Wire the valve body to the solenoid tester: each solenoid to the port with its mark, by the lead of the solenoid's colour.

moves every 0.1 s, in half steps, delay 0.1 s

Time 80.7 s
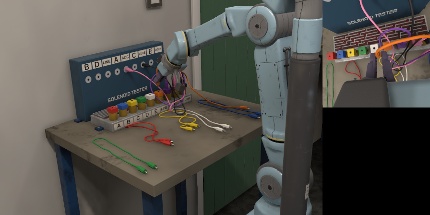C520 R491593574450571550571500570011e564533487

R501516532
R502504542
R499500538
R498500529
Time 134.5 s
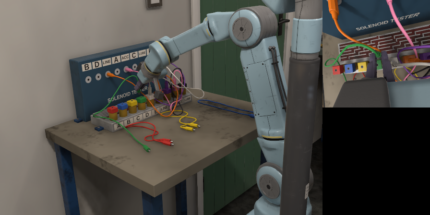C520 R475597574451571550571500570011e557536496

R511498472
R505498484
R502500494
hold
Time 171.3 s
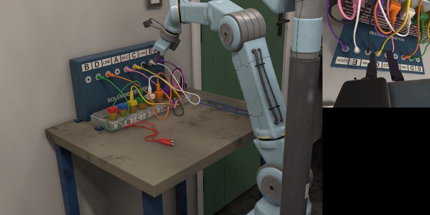C520 R497576592463588530479523405022e551539505

R572514473492426457500
R570516474489426462500
R568518475487424465500
R568522475483424468500
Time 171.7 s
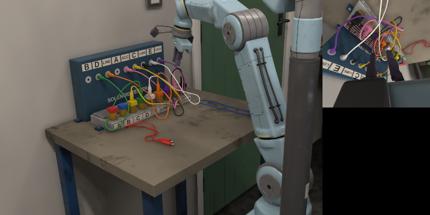C520 R512579586482598509538516409022e554540508

R568524475477424473500
R565526473475428479500
R564530475473428483500
R567530474469426485500
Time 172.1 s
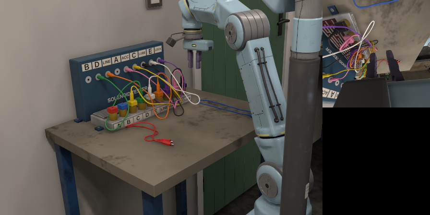C520 R529584579503599486585490449022e556540511

R567534477465426487500
R568538475460428491500
R570542474456428495500
R572546473450428501500
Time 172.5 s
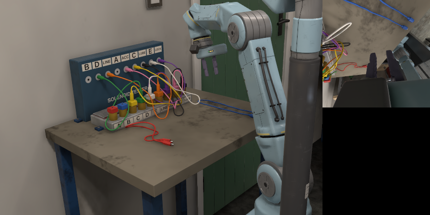C520 R541591574521592468597477497022e558541515

R573550471445428505500
R570550474448434507500
R564546475453442506500
R550536478465458503500
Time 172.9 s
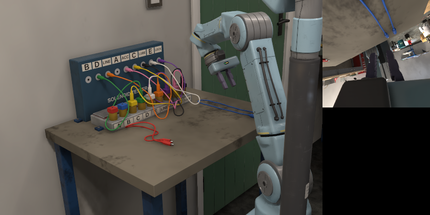C520 R557602568539577450585491552022e560543519

R529524485482476502500e511502505
R515516491493490500500
R507506497498498499500
R501502498
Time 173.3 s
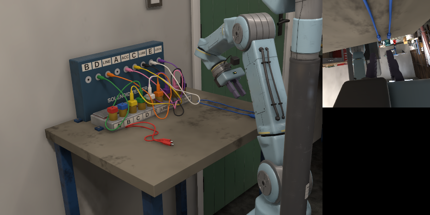C520 R562607565546571446576500565022e561543519

hold
hold
hold
R504502498500500500497
R508510491500498500500
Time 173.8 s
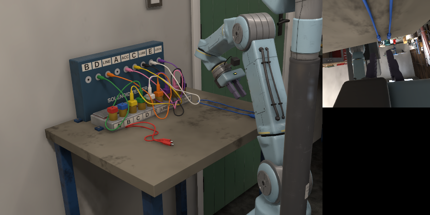C520 R563607565546571447576500565022e562543519

R521524475
R532540461500496500500
R536546459500494500500
R532546466
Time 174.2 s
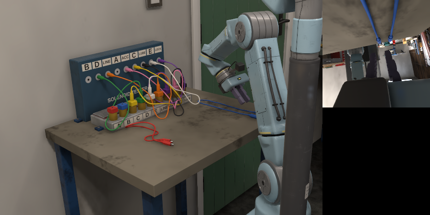C520 R568613559548571448574500567019e564541515

R524538477
R515530488
R505518496
R501508498
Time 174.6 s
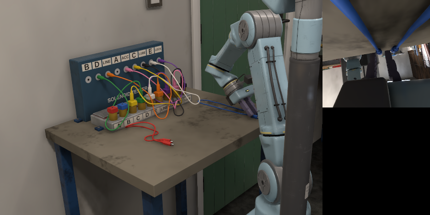C520 R572621555548571448573500568019e565541515

R500502500
hold
hold
R500502500499498502491
R500502500499498502491
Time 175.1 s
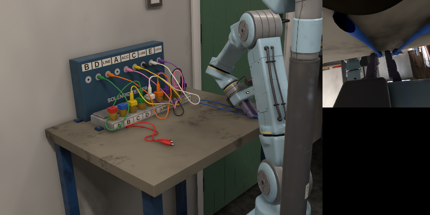C520 R572621554548571448573500568019e565541515

R500502500500500500481
hold
hold
hold
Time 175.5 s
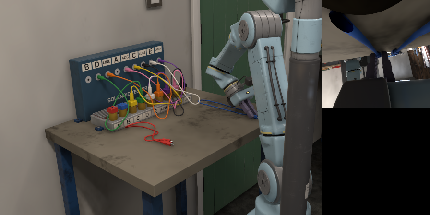C520 R572621555549571448573499568011e565541515

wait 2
R498500499
R498496499
R497482498502500501500
R493466496506504502500
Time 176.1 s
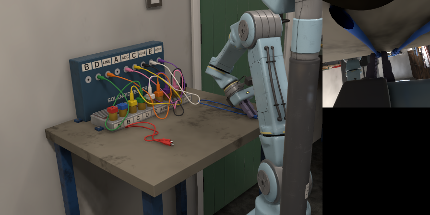C520 R572620554548571449573500568011e565540514

R474452485517514504500
R451444473529526507500
R421442456545540512500
R402448449555552514500
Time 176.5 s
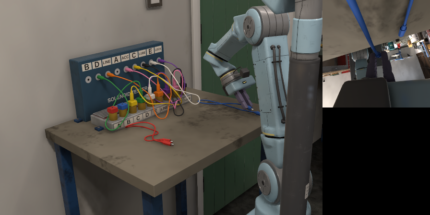C520 R562609549536583458585490553011e567535499

R392452449556556517500
R393458455547556519500
R388456459542558523500
R388458463537556524500
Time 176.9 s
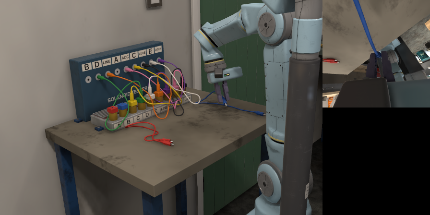C520 R538599539511598483599491508011e572532478

R388460470531554525500
R386458474530554527500
R387460484529548528500
R376458493530544534500
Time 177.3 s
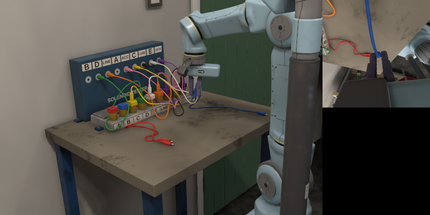C520 R514589534489599507595512470011e574532471

R370458509528538537500
R371458523530528538500
R373462537535512534500
R390472545541484522500
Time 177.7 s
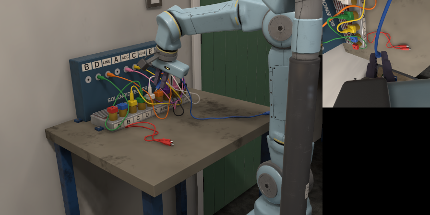C520 R484580539466587535580547462011e569532475

R406484553548460507500
R418496557558440492500
R430506553561426480500
R447516542557424468500e475508546
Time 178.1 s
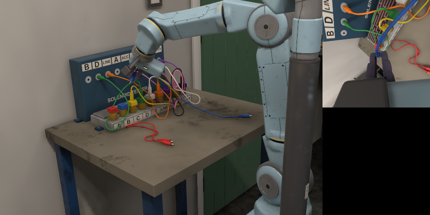C520 R467579550453574549588543520011e563533484

R459526531554426461500e478508545
R471534522548432459500
R481538511539444466500
R488534507524466477500
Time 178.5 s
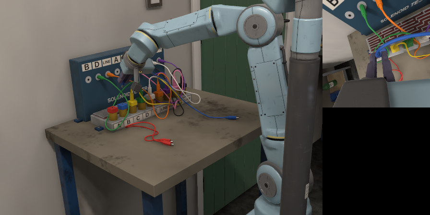C520 R462585554451571550577508563011e559535492

R493526503513482487500
R499514502
R502506501501498498500
hold
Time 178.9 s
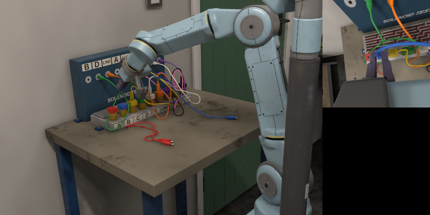C520 R461589555451571550571500570011e558535494

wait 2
R497510501
R497522501
R499532502
R500532500
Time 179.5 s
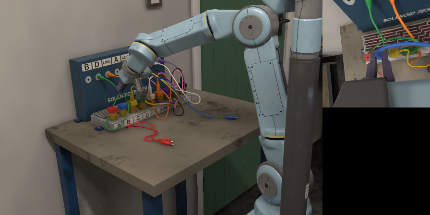C520 R461592555451572550571500570011e557535495

R500526500
R500520500
R500514500
R500514500
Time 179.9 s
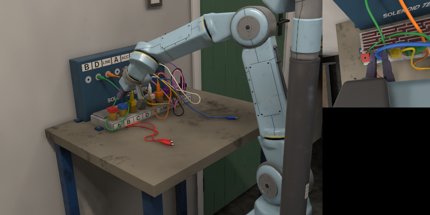C520 R461597555451571550571500570011e556536496

R500514500
R500516500
R500520500
R499522502
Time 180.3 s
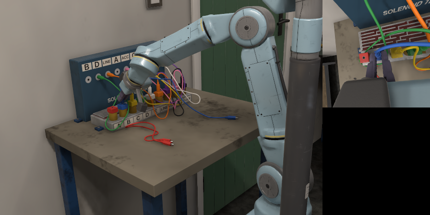C520 R461599555451571550571500570011e555536496

R501524503
R501520503
R501512503
R499508502
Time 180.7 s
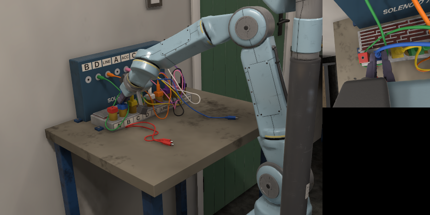C520 R461600555450570551571500570011e555536496

R499502502
R499500502
R501498503
hold
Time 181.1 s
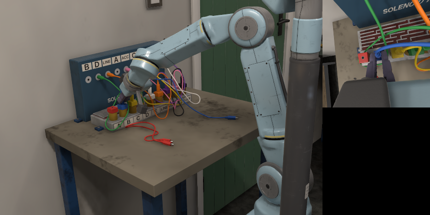C520 R461600555451571550571500570011e555536496

hold
R500498500500500500510
hold
hold
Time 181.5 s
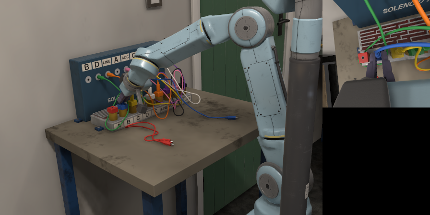C520 R461600555451572549571500570015e555536496

R502500501
hold
hold
hold
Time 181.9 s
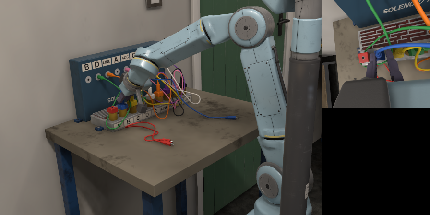C520 R461600555451572550571500570021e555536496

R504496498
R512484489
R524474482500500496500
R545468479498498484500
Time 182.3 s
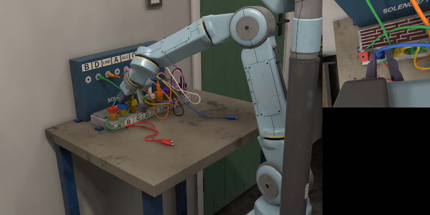C520 R463597552452572550571499570021e557535493

R567470481494496472500
R584486495488492459500
R592504509484488447500
R600514519480486439500
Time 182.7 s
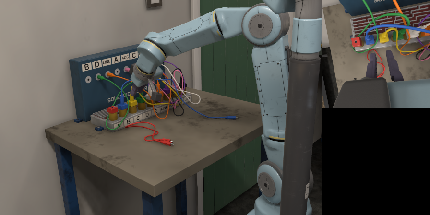C520 R478594551468584543567488573021e563533488

R606520521476486434500
R614524526470484428500
R625526531463482424500e475514553
R631526533456480424500e470518557
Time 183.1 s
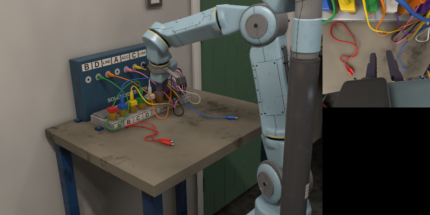C520 R501598555510597524548475584021e560535497

R630526531451480428500
R628524530449482431500
R609522523456486443500
R588522519463490454500
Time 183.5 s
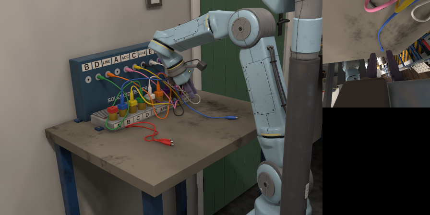C520 R529603561555584495526489596021e556540509

R559518512476494470500
R532512506490498486500
R514506500
hold
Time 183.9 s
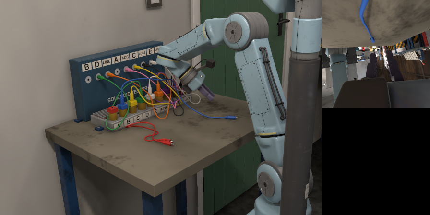C520 R540606562569571485522500598021e555541513

R500502500
hold
R500500500498500499500
hold
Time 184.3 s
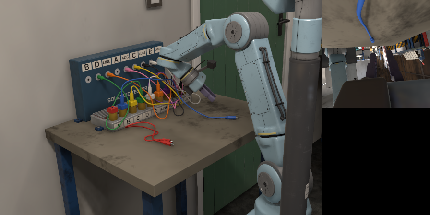C520 R540607562569571485522500598021e554541513

hold
R504504498500500500497
R512510493
R530524479500504500500
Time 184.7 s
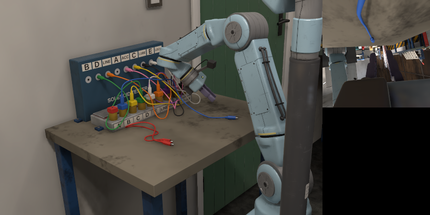C520 R540607562569571485522500598018e555541512

R546536466500508500500
R552544464500508500500
R548548469500506500500
R534540481
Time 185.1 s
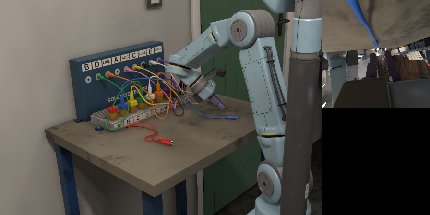C520 R550615555568571481526500596018e559539509

R520532491502502501500
R508518498
R502508501500500500500
R499502502
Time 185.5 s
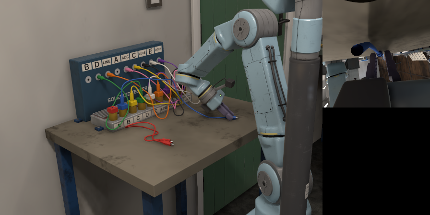C520 R554621553568571481527500596018e560539510

hold
hold
R499502502500500500482
hold
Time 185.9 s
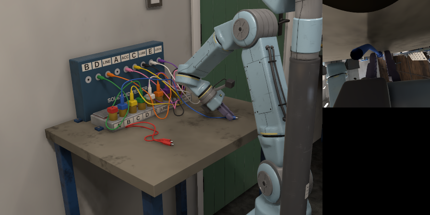C520 R554621554568571481528499596016e560539510

hold
hold
hold
hold
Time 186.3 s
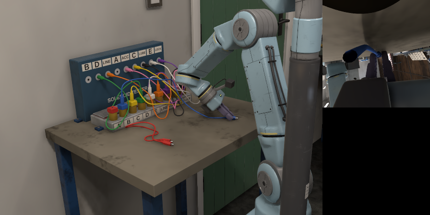C520 R554621554568571481528499596011e560539510

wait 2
R500500500
R498496499
R497482498
R492466497503504502500
R478450493516518505500
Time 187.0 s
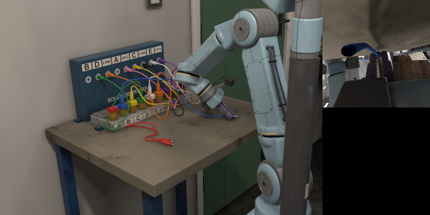C520 R553617553567571481529499596011e560538508

R462440485530532510500
R442438479546548513500
R428442475557560518500
R419444474561566520500
